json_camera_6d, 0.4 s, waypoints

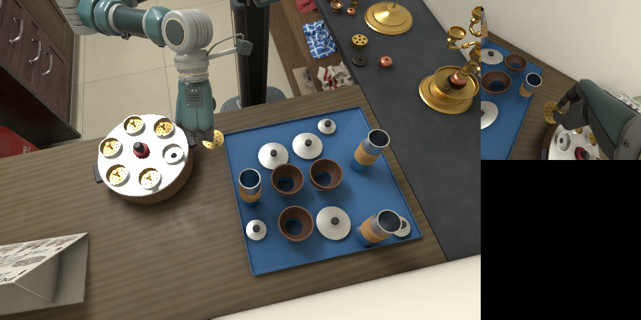R -69 -59 659, 6 42 90, 0 91 -42, 1, tips 16 34 124, 16 56 125, 7 45 63, -10 43 56, -22 41 51. Base. Camera 811, -5 -43 -90
{"arm": {"position": [-0.069, -0.059, 0.659], "rotation": [0.998, -0.027, -0.050, 0.003, 0.906, -0.423], "gripper": 0.001, "thumb": [0.016, 0.034, 0.124], "index": [0.016, 0.056, 0.125], "middle": [0.007, 0.045, 0.063], "ring": [-0.010, 0.043, 0.056], "little": [-0.022, 0.041, 0.051]}, "base": [0.000, 0.000, 0.000]}

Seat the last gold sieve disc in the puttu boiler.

{"arm": {"position": [-0.178, -0.064, 0.695], "rotation": [0.989, 0.106, -0.103, -0.139, 0.901, -0.410], "gripper": 0.000, "thumb": [0.017, 0.051, 0.119], "index": [0.019, 0.039, 0.119], "middle": [0.006, 0.045, 0.063], "ring": [-0.010, 0.044, 0.055], "little": [-0.022, 0.041, 0.051]}, "base": [0.000, 0.000, 0.000]}
